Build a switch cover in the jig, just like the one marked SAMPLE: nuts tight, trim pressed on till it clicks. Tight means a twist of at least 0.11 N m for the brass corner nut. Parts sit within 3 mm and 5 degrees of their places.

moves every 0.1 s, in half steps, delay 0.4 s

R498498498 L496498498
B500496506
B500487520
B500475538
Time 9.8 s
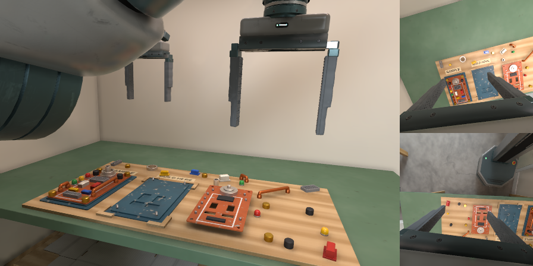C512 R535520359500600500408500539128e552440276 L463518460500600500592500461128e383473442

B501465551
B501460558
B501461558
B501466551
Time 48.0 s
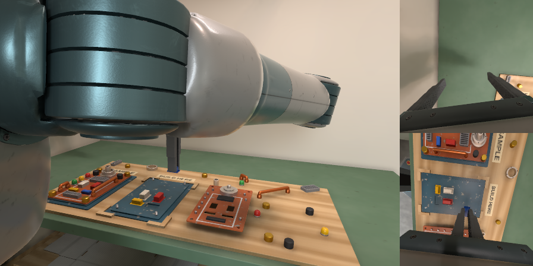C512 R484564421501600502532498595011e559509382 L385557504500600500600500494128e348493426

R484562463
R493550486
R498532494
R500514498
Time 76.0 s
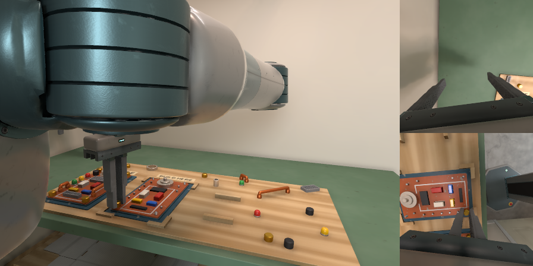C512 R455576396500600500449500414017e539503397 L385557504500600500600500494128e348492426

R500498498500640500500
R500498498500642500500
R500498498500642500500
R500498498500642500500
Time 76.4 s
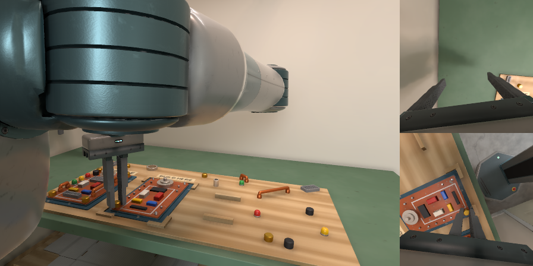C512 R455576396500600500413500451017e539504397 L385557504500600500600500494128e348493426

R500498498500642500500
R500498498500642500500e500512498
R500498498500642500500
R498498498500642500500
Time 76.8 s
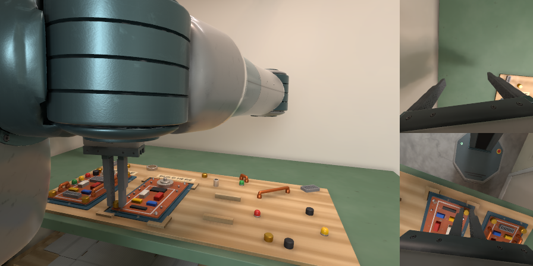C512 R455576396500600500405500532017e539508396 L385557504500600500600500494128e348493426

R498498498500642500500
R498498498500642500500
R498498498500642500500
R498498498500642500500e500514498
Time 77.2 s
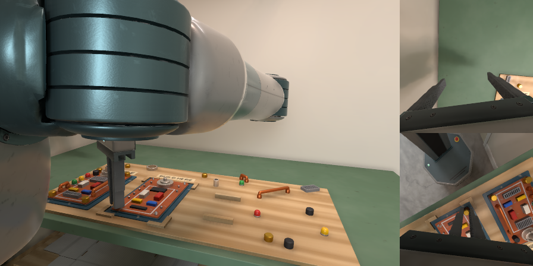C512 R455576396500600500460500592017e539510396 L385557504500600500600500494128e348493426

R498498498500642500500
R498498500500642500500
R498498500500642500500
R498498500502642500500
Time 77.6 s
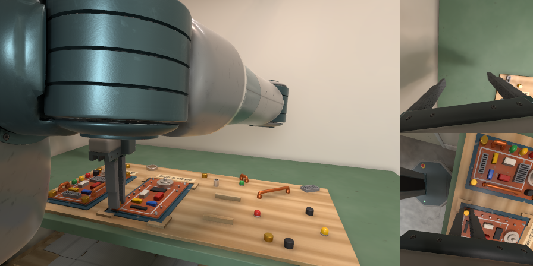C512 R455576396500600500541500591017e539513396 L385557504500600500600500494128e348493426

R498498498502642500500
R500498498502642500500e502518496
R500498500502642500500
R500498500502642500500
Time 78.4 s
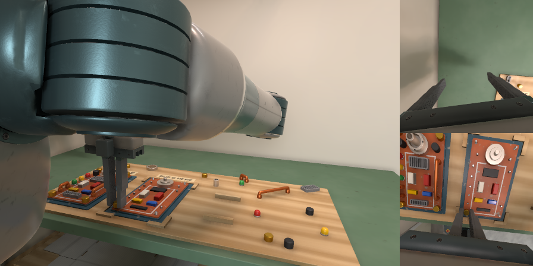C512 R455576396500600500586500449017e538520395 L385557504500600500600500494128e348493426

hold
hold
hold
hold
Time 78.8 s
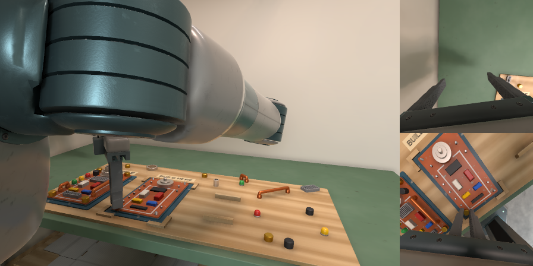C512 R455576396500600500534500406017e538522394 L385557504500600500600500494128e348493426

R500498498502500500514
R500498498502500500506
hold
hold
R502498498500476500500
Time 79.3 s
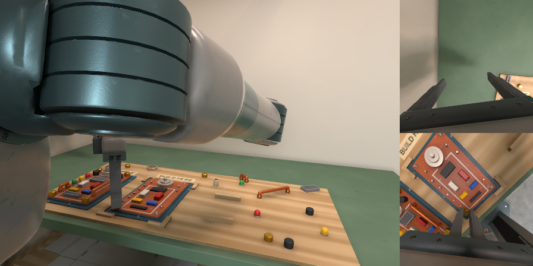C512 R455576396500600500530500405017e538522394 L385557504500600500600500494128e348493426

R502498498500430500500
R502498498500390500500
R500498498500368500500
R500500498500362500500e504480502
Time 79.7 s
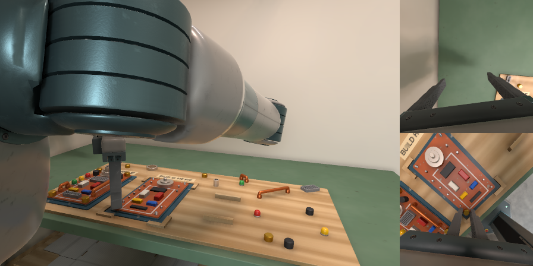C512 R455576396500600500531500405023e538522394 L385557504500600500600500494128e348493426

R500498498500358500500
R500498498500358500500
R500498498500358500500
R500498498500358500500
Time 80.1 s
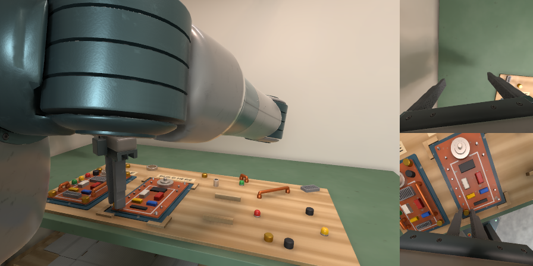C512 R455576396500600500580500440023e538519395 L385557504500600500600500494128e348493426

R500498498500358500500e506480502
R500498498500358500500
R500498498500358500500
R500498498500358500500
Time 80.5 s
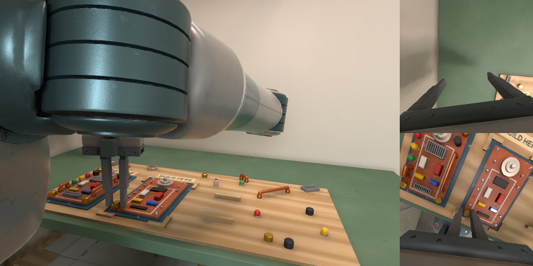C512 R455576396500600500598500519023e539516395 L385557504500600500600500494128e348493426

R500498498500358500500
R500498498500358500500e504480502
R500500498500358500500
R502498498500358500500
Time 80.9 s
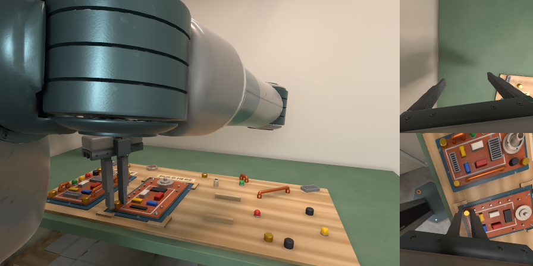C512 R455576396500600500560500580023e539513396 L385557504500600500600500494128e348493426

R500498498500358500500
R500498498500358500500
R502498498500360500500
R502498498500360500500e502482500
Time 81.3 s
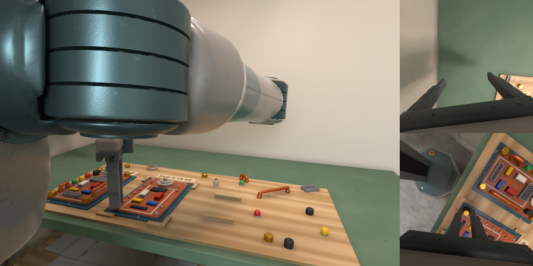C512 R455576396500600500470500596023e539510396 L385557504500600500600500494128e348493426

R500498498500358500500
R500498498500358500500
R500500498500358498500
R500498498500358498500
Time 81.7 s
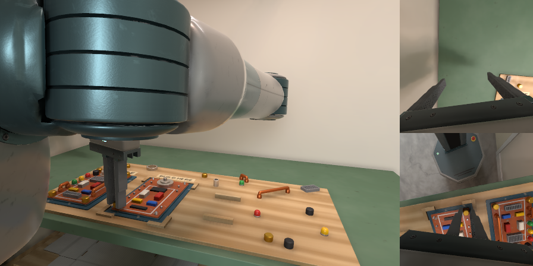C512 R455576396500600500409500542023e539507396 L385557504500600500600500494128e348493426

R500498498500358500500e496480502
R500498498500384500500
R500498498500428500500
hold
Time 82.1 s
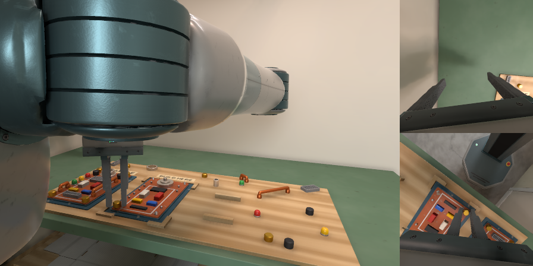C512 R455576396500600500408500461023e539505397 L385557504500600500600500494128e348493426

R500498498
R500498498500498500477
hold
hold
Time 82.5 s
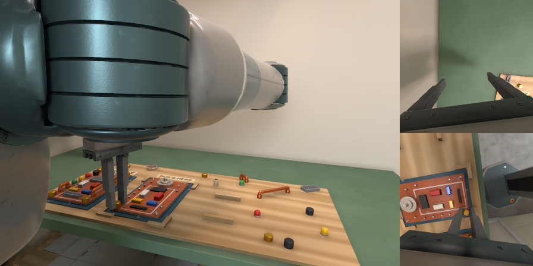C512 R455576396500600500445500416023e539502397 L385557504500600500600500494128e348493426

hold
R500498498500526500500
R500498498500570500500
R500498498500610500500
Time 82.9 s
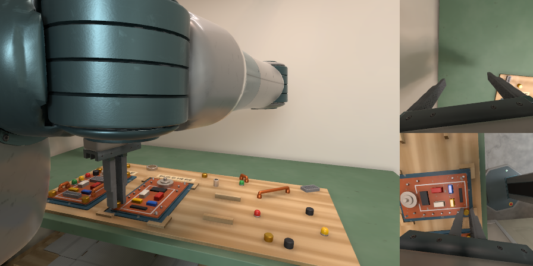C512 R455576396500600500449500414017e539502397 L385557504500600500600500494128e348493426

R500498496500632500500
R500498496500638500500
R500498496500642500500
R500498498500642500500
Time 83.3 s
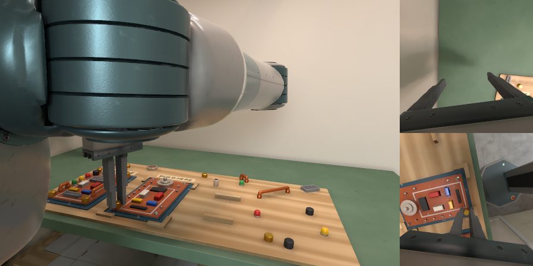C512 R455576396500600500424500435017e539503397 L385557504500600500600500494128e348493426

R500498498500642500500e500510498
R500498498500642500500
R500498498500642500500
R500498498500642500500
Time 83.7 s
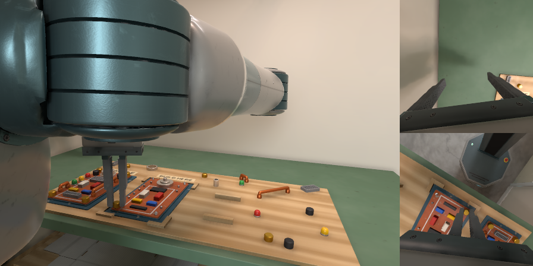C512 R455576396500600500401500511017e539507397 L385557504500600500600500494128e348493426

R500498498500642500500
R498498498500642500500
R498498498500642500500
R498498498500642500500e498516498
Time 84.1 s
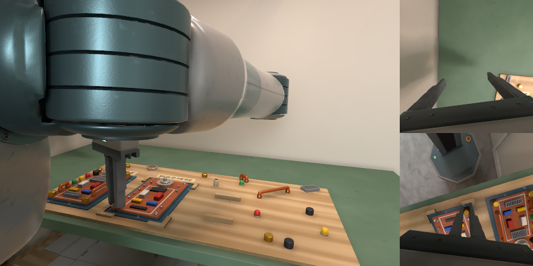C512 R455576396500600500442500581017e539509396 L385557504500600500600500494128e348493426

R498498498500642500500
R498498500500642500500
R498498500500642500500
R498498500500642500500e500516498
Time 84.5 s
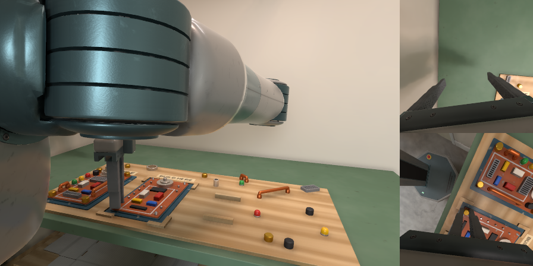C512 R455576396500600500521500598017e539512396 L385557504500600500600500494128e348493426

R500498500502642500500
R500498500502642500500
R500498500502642500500
R500498500500642500500
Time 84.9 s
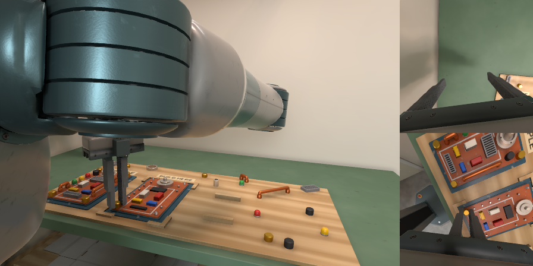C512 R455576396500600500587500549017e539515395 L385557504500600500600500494128e348493426

R500498500500642500500e498518496
R500498498500642500500
R500498498500642500500
R500498498500616500500
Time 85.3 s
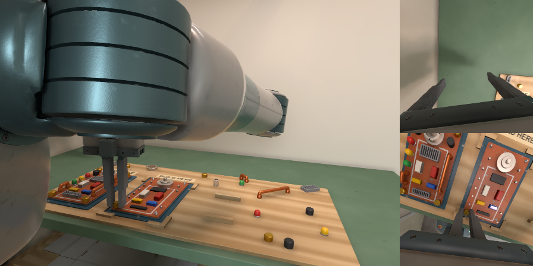C512 R455576396500600500595500469017e539519395 L385557504500600500600500494128e348493426

R500498498500572500500
hold
hold
hold
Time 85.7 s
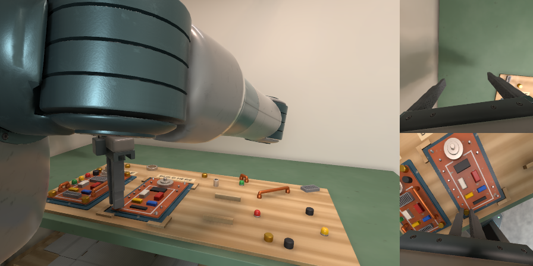C512 R455576396500600500543500410017e538522394 L385557504500600500600500494128e348493426

hold
R500498498500500500515
R500498498500500500506
hold
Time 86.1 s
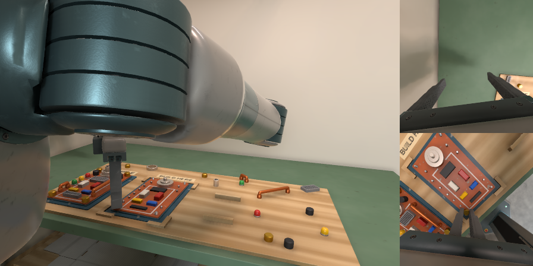C512 R455576396500600500530500405017e538523394 L385557504500600500600500494128e348493426

hold
R500498498500492500500
R500498498500454500500
R502498498500410500500e504482502
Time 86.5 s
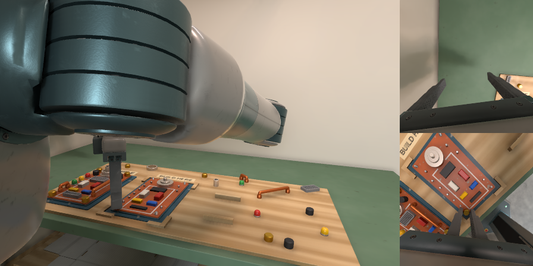C512 R455576396500600500530500405023e538522394 L385557504500600500600500494128e348493426

R502498498500376500500
R502498498500364500500
R500498498500360500500
R500498498502358500500e502476504
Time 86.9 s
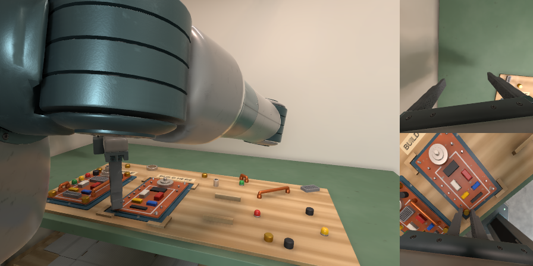C512 R455576396500600500551500414023e538521394 L385557504500600500600500494128e348493426

R500498498502358500500
R500498498500358500500
R500498498500358500500
R500498498500358500500
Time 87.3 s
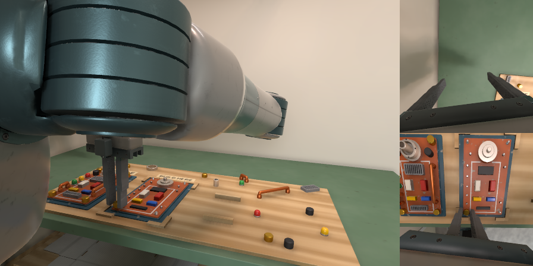C512 R455576396500600500597500478023e538518395 L385557504500600500600500494128e348493426

R500498498500358500500
R500498498500358500500e504478502
R502498498498358500500
R500498498498358500500
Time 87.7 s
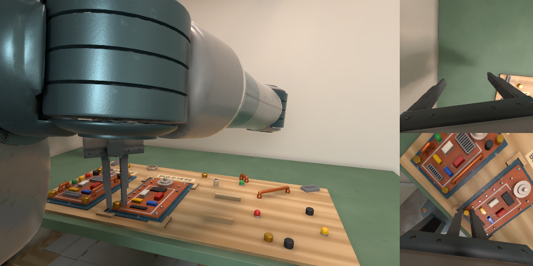C512 R455576396500600500582499558023e539514396 L385557504500600500600500494128e348493426

R500498498500358500500
R500498498500358500500
R500500498500358500500
R500498498500358500500e504484500
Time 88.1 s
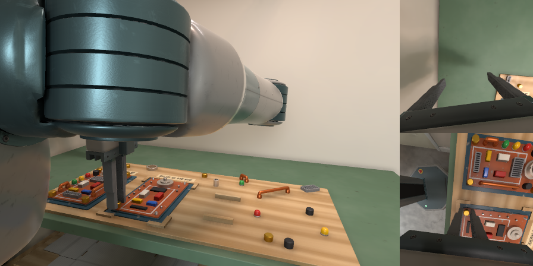C512 R455576396500600500512500599023e539511396 L385557504500600500600500494128e348493426

R500498498500358500500
R502498498500358500500
R502500498500360500500
R500498498500360500500e502486500
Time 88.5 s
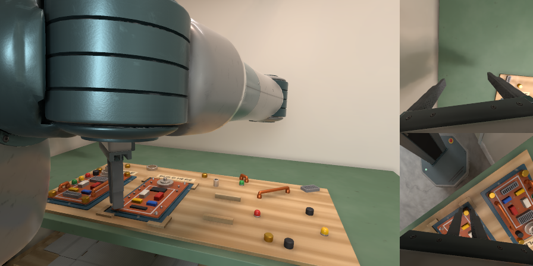C512 R455576396500600500434500575023e539509396 L385557504500600500600500494128e348493426

R500498498500358500500
R500498498500358500500
R500500498500358500500
R500498498500366500500
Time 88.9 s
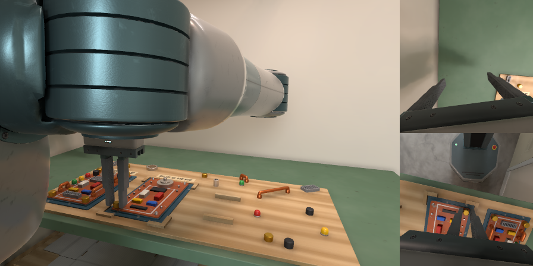C512 R455576396500600500400500502023e539506396 L385557504500600500600500494128e348493426

R502498498500404500500
R498498500502448500477
hold
hold
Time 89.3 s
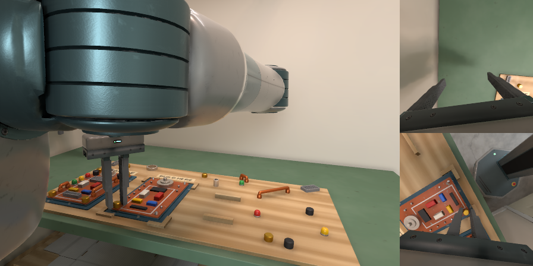C512 R455576396500600500431500428023e539504396 L385557504500600500600500494128e348492426

hold
R498498498500508500500e498496502
R498498498500548500500
R498498498500592500500
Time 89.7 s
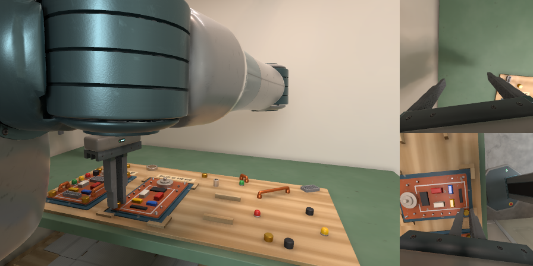C512 R455576396500600500449500414017e539503397 L385557504500600500600500494128e348492426

R498498498500624500500
R500498498502638500500
R500498498502642500500
R500498498502642500500
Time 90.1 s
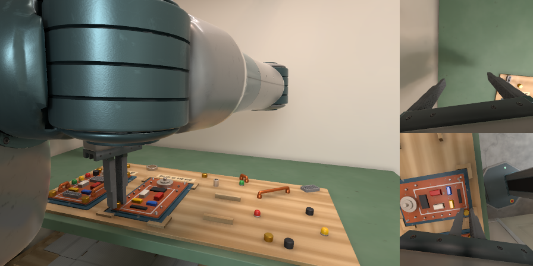C512 R455576396500600500431500428017e539503397 L385557504500600500600500494128e348493426

R500498498500642500500e500510498
R500498498500642500500
R500498498500642500500
R500498498500642500500
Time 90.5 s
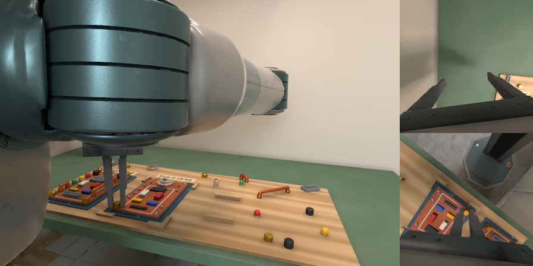C512 R455576396500600500400500501017e539506397 L385557504500600500600500494128e348493426

R500498498500642500500
R500498498500642500500
R500498498500642500500
R500498498500642500500
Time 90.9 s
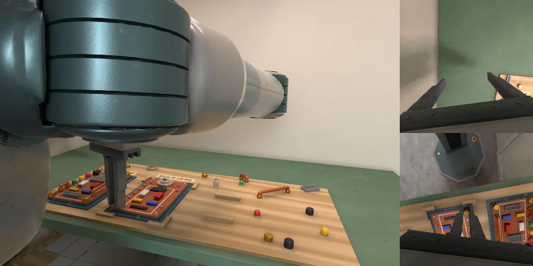C512 R455576396500600500434500575017e539508396 L385557504500600500600500494128e348493426

R500498498500642500500e500516496
R500498498500642500500
R500498498500642500500
R500498498500642500500e498512498
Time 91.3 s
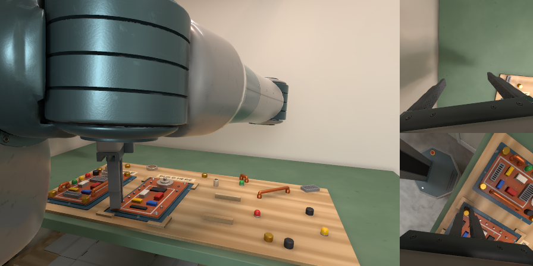C512 R455576396500600500511500599017e539512396 L385557504500600500600500494128e348493426

R500498498500642500500
R500498498500642500500
R500498496500642500500
R500498496500642500500
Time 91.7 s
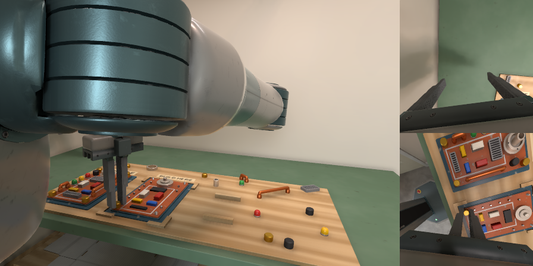C512 R455576396500600500581500558017e539514395 L385557504500600500600500494128e348493426

R500498496500642500500
R500498498500642500500
R500498498500642500500e494514498
R500498498500634500500
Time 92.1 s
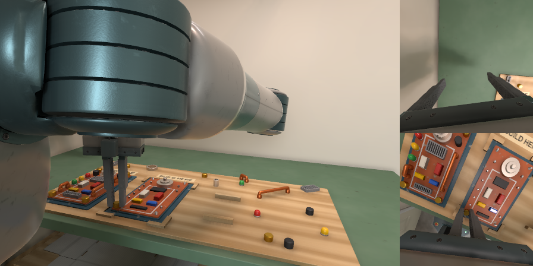C512 R455576396500600500598500479017e539518395 L385557504500600500600500494128e348493426

R500498498500596500500
hold
hold
R500498498500504500500
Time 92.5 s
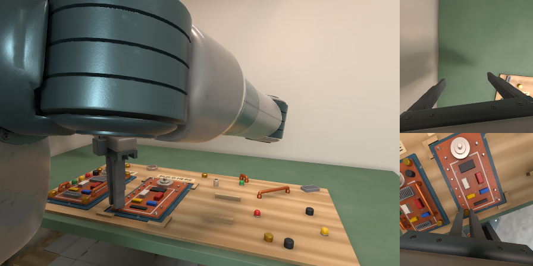C512 R455576396500600500550500414017e538521394 L385557504500600500600500494128e348493426

hold
hold
R500496498500500500515
R500496498500500500507
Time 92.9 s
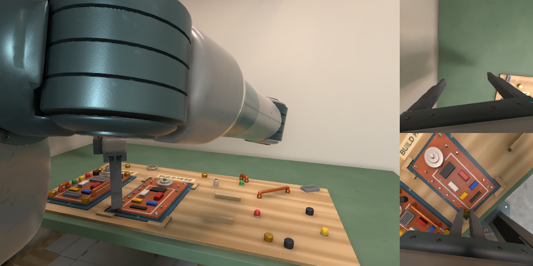C512 R455576396500600500530500405017e538521394 L385557504500600500600500494128e348493426

R500498498
hold
R500500498500476500500
R500498498500432500500
R500498498500394500500
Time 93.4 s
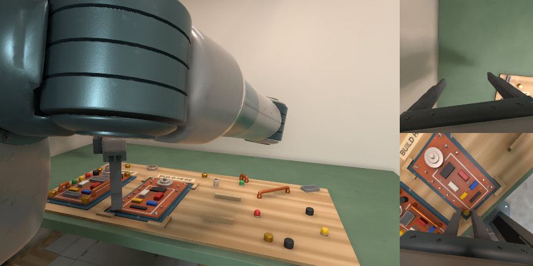C512 R455576396500600500530500405024e538521394 L385557504500600500600500494128e348493426

R500498498500372500500
R500498498500366500500
R500498498500362500500e506480502
R500498498500362500500
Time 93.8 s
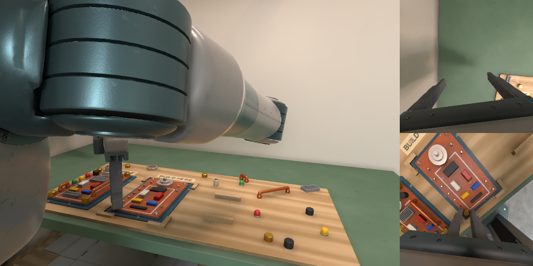C512 R455576396500600500550500413024e538520395 L385557504500600500600500494128e348493426

R500498498500362500500
R500498498500362500500
R502498498500362500500e506480502
R500498498500362502500
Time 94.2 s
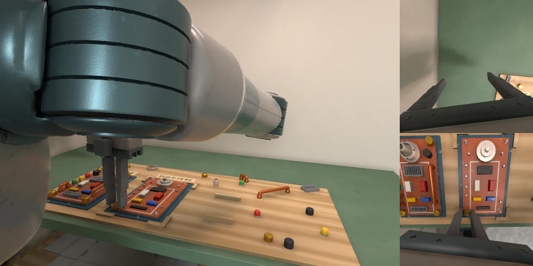C512 R455576396500600500597500475024e538517395 L385557504500600500600500494128e348493426

R500498498500364502500
R500498498500364500500
R500500498500362500500
R500498498500362500500e500480502
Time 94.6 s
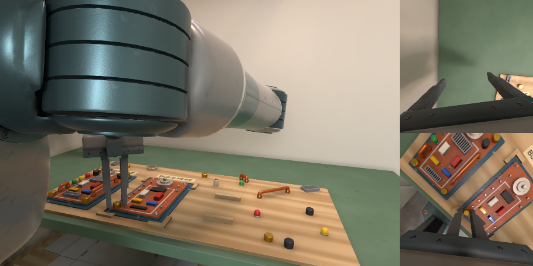C512 R455576396501600500585499553024e539514396 L385557504500600500600500494128e348493426

R500498498500362500500
R500498498500362500500
R500500498500362500500
R500498498500364500500
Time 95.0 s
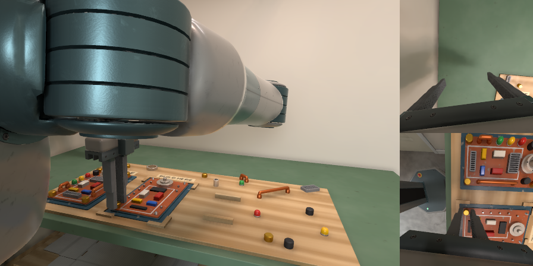C512 R455576396500600500520500598024e539511396 L385557504500600500600500494128e348493426

R502498498500364500500e502482500
R502498498500364500500
R500498498500362500500
R500498498500386500500
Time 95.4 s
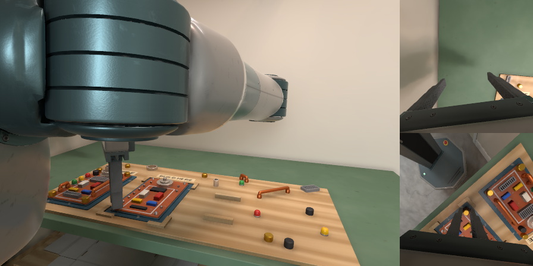C512 R455576396500600500443500582024e539509396 L385557504500600500600500494128e348493426

R500498498500430500500
hold
R500498498500492500500
R500498498500498500493
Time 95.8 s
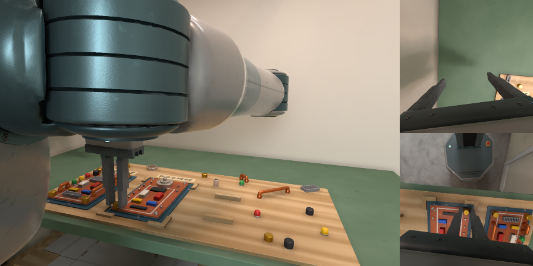C512 R455576396500600500401500516024e539506396 L385557504500600500600500494128e348493426

hold
R500500498500500500493
hold
R500500498500500500493
